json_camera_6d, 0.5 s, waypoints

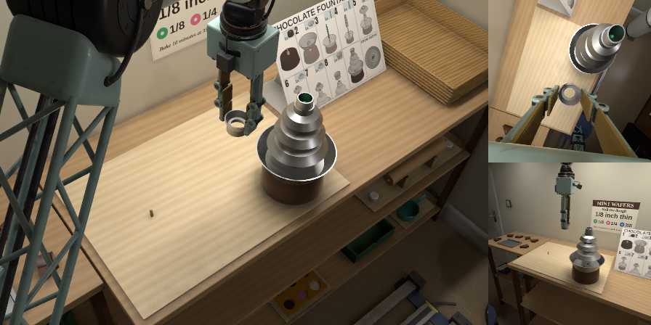R -13 -102 1215, -5 65 76, 79 50 -37, 57. Base. Camera 1187, 4 -64 -77
{"arm": {"position": [-0.013, -0.102, 1.215], "rotation": [0.615, -0.582, 0.533, 0.787, 0.495, -0.368], "gripper": 0.057}, "base": [0.000, 0.000, 0.000]}

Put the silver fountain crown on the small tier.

{"arm": {"position": [0.113, -0.182, 1.207], "rotation": [0.616, -0.589, 0.523, 0.787, 0.491, -0.373], "gripper": 0.048}, "base": [0.000, 0.000, 0.000]}
